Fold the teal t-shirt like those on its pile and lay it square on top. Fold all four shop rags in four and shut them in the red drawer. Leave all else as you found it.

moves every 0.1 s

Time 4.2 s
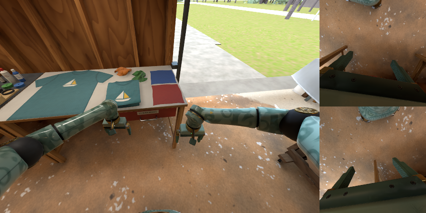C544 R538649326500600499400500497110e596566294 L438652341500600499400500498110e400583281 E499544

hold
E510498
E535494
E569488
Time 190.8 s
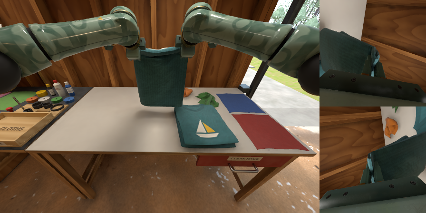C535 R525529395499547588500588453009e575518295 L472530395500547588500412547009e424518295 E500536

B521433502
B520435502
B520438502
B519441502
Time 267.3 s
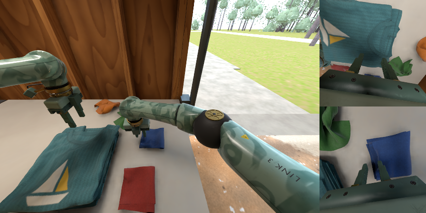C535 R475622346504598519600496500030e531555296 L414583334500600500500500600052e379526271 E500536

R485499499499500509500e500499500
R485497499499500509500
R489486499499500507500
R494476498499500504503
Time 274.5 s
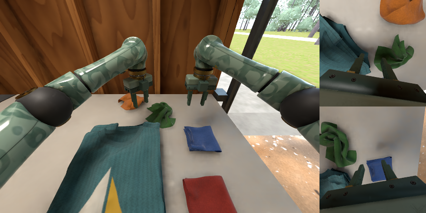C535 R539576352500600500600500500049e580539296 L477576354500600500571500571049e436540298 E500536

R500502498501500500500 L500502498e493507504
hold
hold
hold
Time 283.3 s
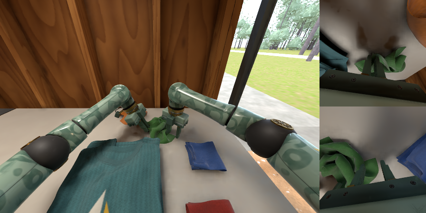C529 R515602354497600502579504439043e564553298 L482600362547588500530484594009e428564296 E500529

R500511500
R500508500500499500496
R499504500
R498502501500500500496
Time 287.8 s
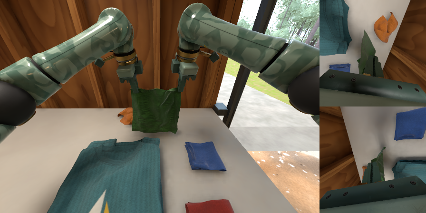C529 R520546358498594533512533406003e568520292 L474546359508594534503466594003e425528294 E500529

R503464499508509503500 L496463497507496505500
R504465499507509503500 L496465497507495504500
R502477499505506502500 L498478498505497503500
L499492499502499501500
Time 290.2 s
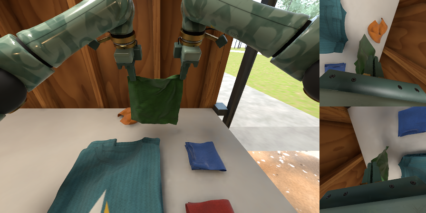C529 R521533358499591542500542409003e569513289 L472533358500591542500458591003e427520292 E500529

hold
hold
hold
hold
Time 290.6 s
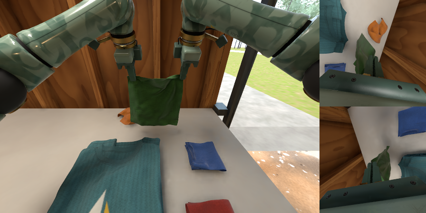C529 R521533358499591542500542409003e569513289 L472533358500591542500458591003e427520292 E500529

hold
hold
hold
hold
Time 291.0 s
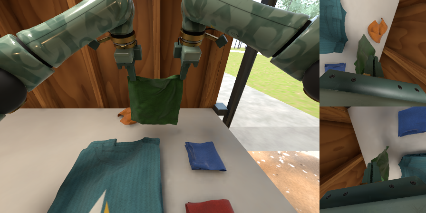C529 R521533358499591542500542409003e569513289 L472533358500591542500458591003e427520292 E500529

hold
hold
hold
hold
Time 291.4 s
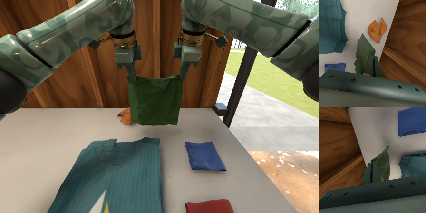C529 R521533358499591542500542409003e569513289 L472533358500591542500458591003e427520292 E500529

hold
hold
hold
hold
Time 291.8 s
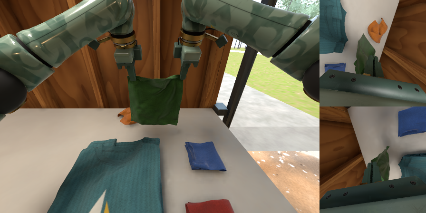C529 R521533358499591542500542409003e569513289 L472533358500591542500458591003e427520292 E500529

hold
hold
hold
hold
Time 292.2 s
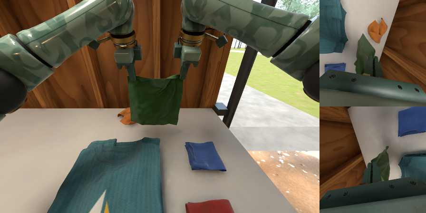C529 R521533358499591542500542409003e569513289 L472533358500591542500458591003e427520292 E500529

hold
hold
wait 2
R500497499 L500497499
R500490498e497493498 L500490498e501491497
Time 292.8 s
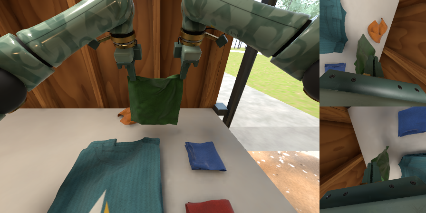C529 R521532358499591542500542409003e569513289 L472532358500591542500458591003e427520292 E500529

R500481497501501500500e494487496 L500481497501500500500e503482493
R500473495e492483494 L500473495e506476491
R500472496e489483494 L501472496e510477492
R500475500e489483494 L501475500e510478492
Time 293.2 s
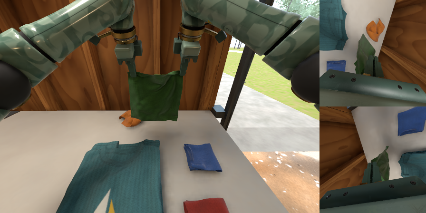C529 R521529362499590543500543410003e565515291 L472530362500590543500457590003e430519293 E500529

R500478500e490483495 L500478500e509480493
R500477500e489482494 L500476500e510479493
R500477500e489481494 L499477500e510479493
R500478500e487482494 L500478500e511479494
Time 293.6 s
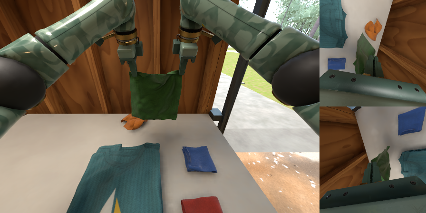C529 R521530367499590543500543410003e560517294 L472531367500590543500457590003e434520295 E500529

R500481501500500500500e487485495 L500480501e512482495
R500486501e489488497 L500486501e510487496
R500495502e493496499 L500494502
R500500501500500500500 L500500502500500500500
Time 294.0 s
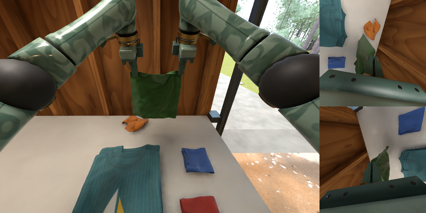C528 R521531370499590543500543410003e556518295 L472532370500590543500457590003e438520296 E500529

hold
Re499500501 Le501500501
R500497498e499499501 L500497497e500499501
hold
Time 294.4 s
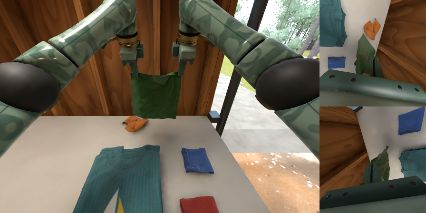C529 R521533371499591542500542409003e556520296 L472533371500590543500457590003e439522296 E500529

hold
hold
R502500485501500500500 L500500485501500500500
R504502468502500500500 L500502467503500500500
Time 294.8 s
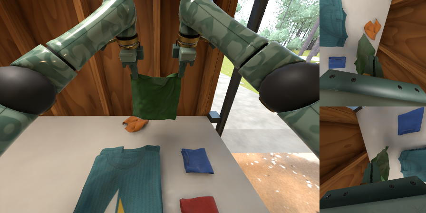C529 R521534367499590544500544410003e559521296 L472534367500590544500456590003e436523296 E500529

R507504458503500499500 L499505458503500500500
R506505458502500499500 L499506458502500500500
R505507459502500500500 L499506459502500500500
R505507460502500500500 L499506459502500500500
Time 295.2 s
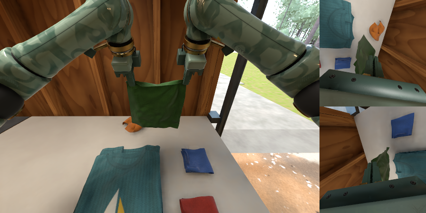C529 R524537351500588548500548412003e577524295 L472537351500588548500452588003e419525295 E500529

R506506459 L499506458502500500500
R506505461501500500500 L499506461
R504504475 L499504475500500501500
R502502490
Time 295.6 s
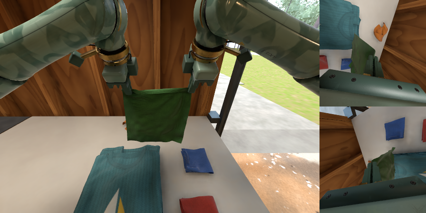C528 R526539339500587550500550413003e587522292 L472539339499586550500450586003e410523292 E500529

L500500499
hold
hold
hold
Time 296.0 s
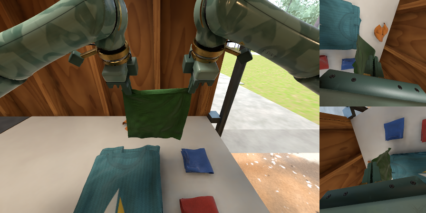C529 R526539339500587549500549413003e587522291 L472539339499587550500450587003e411522291 E500529

R500498499 L500499499
R500498499 L501498499
hold
R500499498
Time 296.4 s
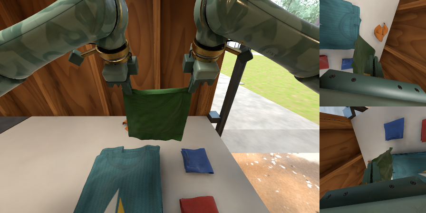C529 R526538339500587549500549413003e587522291 L472538339499587550500450587003e411522291 E500529

L500500499
hold
hold
B500502500
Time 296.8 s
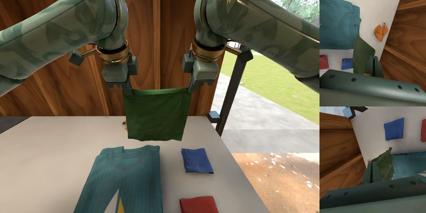C529 R526538338500587549500549413003e587521291 L472539338499587550500450587003e411522291 E500529

B499506500
B498511500
B497516500
B496521500
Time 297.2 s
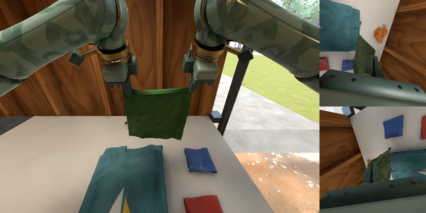C529 R526538339500587549500549413003e588522291 L472539338499587549500451587003e412522291 E500529

B495526500
B494531500
B494535500
B493538500
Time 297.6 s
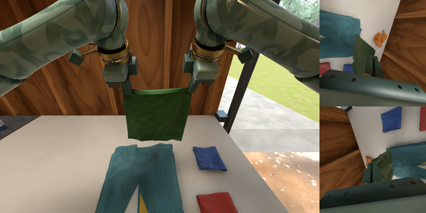C529 R526538339500587549500549413003e587522291 L472538338499587550500450587003e411522291 E500529

B492541500
B491545500
B491549500
B491552500
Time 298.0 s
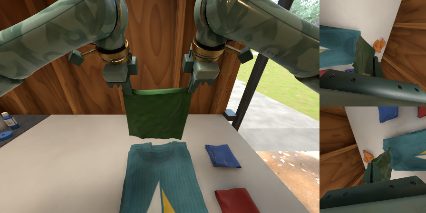C529 R526538339500587549500549413003e587522291 L472538338499587550500450587003e410522291 E500529

B490554500
B490556500
B489558500
B489560500
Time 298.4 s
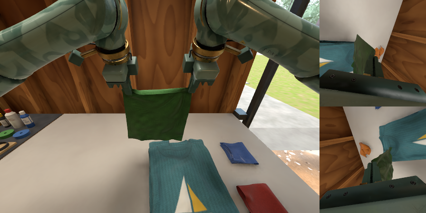C529 R526538338500587549500549413003e590521291 L472539338499587549500451587003e414522292 E500529

B489561501
B489563501
B488563500
B488563500
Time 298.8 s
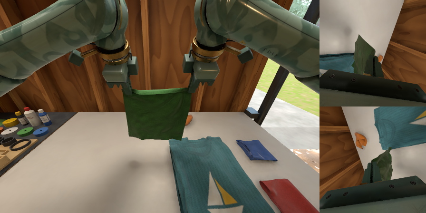C529 R526538338500587549500549413003e587521291 L472539338499587549500451587003e411522291 E500529

B488562500
B489562500
B489561500
B489559500
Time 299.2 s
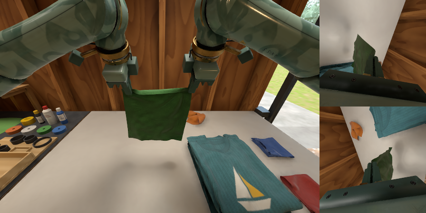C529 R526538338500587549500549413003e591521291 L472539338499587549500451587003e414522292 E500529

B489557500
B490555500
B490552500
B491549500
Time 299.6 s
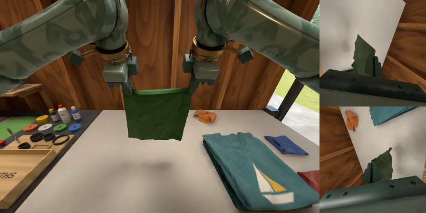C529 R526538338500587549500549413003e590521291 L472539338499587549500451587003e414522291 E500529

B491547500
B492544501
B493540501
B494535500
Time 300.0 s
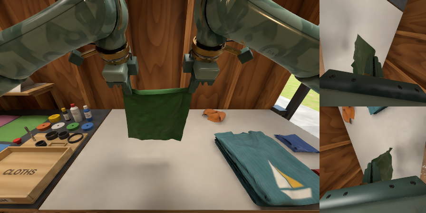C529 R526538339500587549500549413003e590522291 L472538338499587550500450587003e413522291 E500529

B494531500
B495527500
B496522500
B497518500
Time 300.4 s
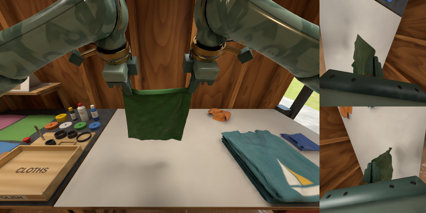C529 R526538339500587549500549413003e589521291 L472538338499587550500450587003e412522291 E500529

B497513500
B498508500
hold
hold
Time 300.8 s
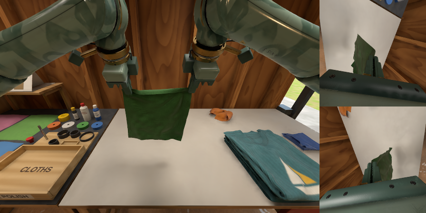C529 R526538339500587549500549413003e588521291 L472538338499587550500450587003e411522291 E500529

hold
hold
L499499499
hold
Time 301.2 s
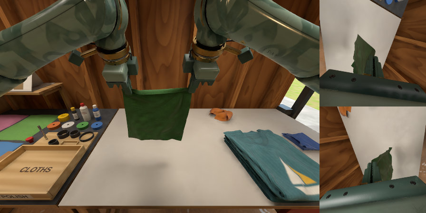C529 R526538339500587549500549413003e587522291 L472538338499587550500450587003e411522291 E500529

hold
hold
hold
R500513488496500500500 L499513488496500500500
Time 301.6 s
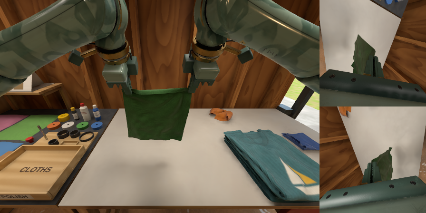C529 R526539338500587549500549413003e587522291 L472539338499587549500451587003e411522291 E500529

R500526476492500500500 L499526476492500500500
R500533471489500500500 L499533470489500500500
R499532471489500500500 L499532470489500500500
R499533471489501500500 L498532471489500500500
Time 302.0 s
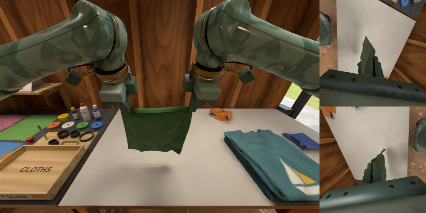C529 R525552327500593536500536407003e591524290 L472552327499593536500464593003e406524290 E500529

R499532471489501500500 L498532471489500500500
R500532471488500500500 L498532470488500500500
R500531474489500500500e505515503 L499531473489501500500e493515501
R500526489492500500500 L499525489492501500500e497518504
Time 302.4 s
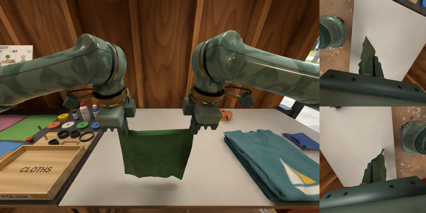C529 R525566316500598522500522402003e594528290 L471566316500598522500478598003e403529290 E500529

R500519506 L500520506496500500500
R500516515498500500500 L500516515498500500500
R500515516499500500500 L500515516498500500500
R500515516499500500500 L500515515
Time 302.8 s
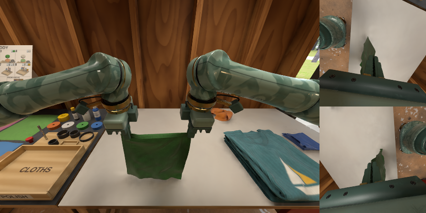C529 R525573321500598518500518402003e593535293 L471573321500598518500482598003e404535292 E500529

R500515516499500500500 L500515516499500500500
R500516517 L500516517
R500517519 L500517518
R501517519 L500517519
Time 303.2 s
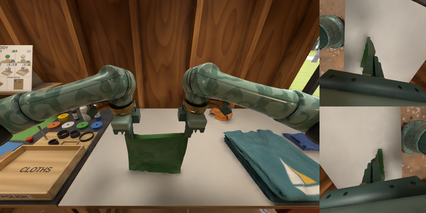C529 R525580329500598517500517402003e591541294 L471580329500599517501483599003e406542294 E500529

R501517519 L500517520
R500517519 L500517519
R500517520 L500518519
R500517520 L500517520e508520503
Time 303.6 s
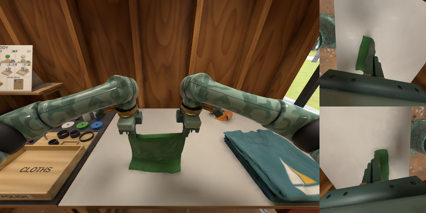C529 R525587337500598517500517402003e589548296 L471587337500599517500483599003e408549295 E500529

R500517519 L500517520
R500517519e490519503 L500517519
R500518520 L500517519
R500518520 L500517519
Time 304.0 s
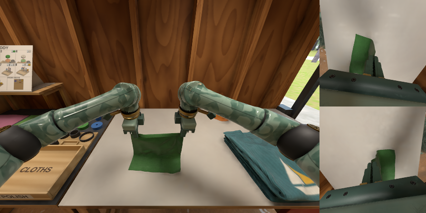C529 R525595346500599517500517401003e584555297 L471595346500599517501483599003e412556297 E500529

R501517519 L500517519
R500517518 L501517519
R500517518 L501517518
R500517517 L500517517
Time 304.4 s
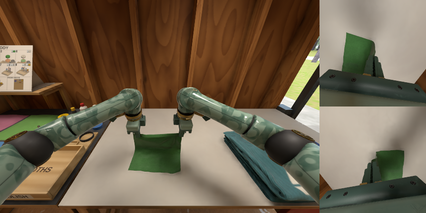C529 R525603354500599517500517401003e580561298 L471603354500599517501483599003e417561298 E500529

R500516517 L500517517
R500516517 L500516518
R500517518 L500516518
R500518518 L501517518
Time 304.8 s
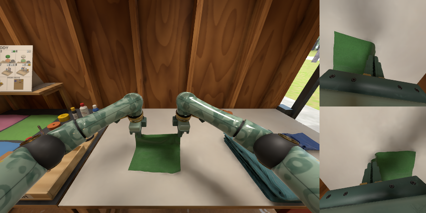C529 R525610361500599517500517401003e574564299 L471610361500599517501483599003e423565298 E500529

R500517518 L500517517
R500516517 L500517517
R499516517 L501516518
R500517518 L501517518
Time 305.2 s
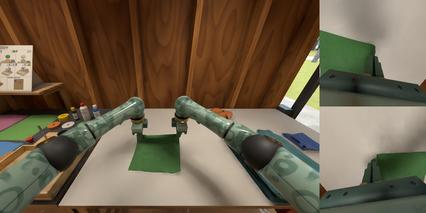C529 R525618369500599517500517401003e567567299 L471618369500599517500483599003e430567299 E500529

R500516517 L501515517
R500509510 L500509510
L500502504
R500498500
